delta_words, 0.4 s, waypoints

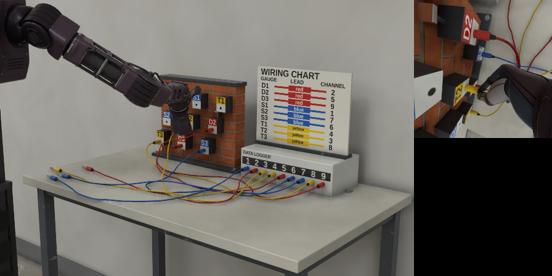R -86 421 2063, -20 35 92, 32 91 -28, 0, tips 10 34 103, 14 43 105, 6 38 54, -8 35 48, -18 35 43. Base. Camera 561, 0 22 98, 100 0 0

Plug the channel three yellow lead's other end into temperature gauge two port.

R left 2 down 1 near 2 tipaway 0 open 14t503487501i498515500m500499507r500499506l501498507 B500500500
